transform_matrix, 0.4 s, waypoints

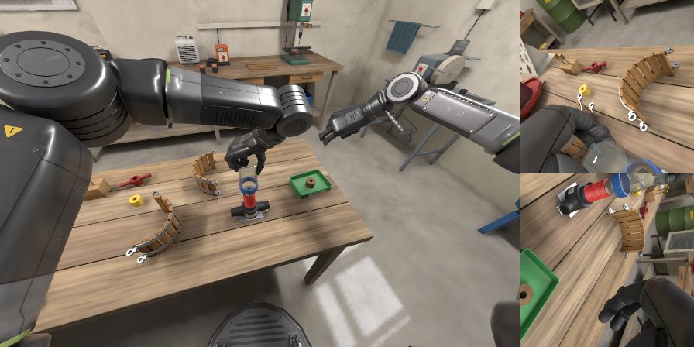R 591 -307 238, 54 -8 -84, -9 98 -15, 50, tips 15 14 124, 24 79 125, 6 79 125, -10 40 66, -22 39 60. L 463 -1 238, 1 0 -100, -40 -92 0, 47, tips 15 -16 124, 24 -78 125, 6 -77 125, -10 -42 56, -22 -42 51. Base. Head -4 42. Camera 104 -9 584, 70 -6 -72, -8 -100 0
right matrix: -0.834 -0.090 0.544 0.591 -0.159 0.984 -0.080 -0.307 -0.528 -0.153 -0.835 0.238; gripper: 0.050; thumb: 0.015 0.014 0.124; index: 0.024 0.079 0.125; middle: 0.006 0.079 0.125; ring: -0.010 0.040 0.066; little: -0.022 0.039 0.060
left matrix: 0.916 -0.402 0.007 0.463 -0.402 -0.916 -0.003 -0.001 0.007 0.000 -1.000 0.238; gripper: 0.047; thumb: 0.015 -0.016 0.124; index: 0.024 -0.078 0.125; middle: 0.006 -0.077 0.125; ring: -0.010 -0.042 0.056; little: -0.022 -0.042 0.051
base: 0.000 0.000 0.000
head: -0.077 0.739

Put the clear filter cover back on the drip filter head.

right matrix: -0.834 -0.090 0.544 0.592 -0.159 0.984 -0.080 -0.307 -0.528 -0.153 -0.835 0.238; little: -0.021 0.039 0.059
left matrix: 0.915 -0.403 0.006 0.464 -0.403 -0.915 -0.003 -0.001 0.007 0.000 -1.000 0.179; gripper: 0.033; thumb: 0.017 -0.044 0.117; index: 0.023 -0.062 0.122; middle: 0.006 -0.063 0.121
base: -0.001 0.000 0.000
head: -0.081 0.730
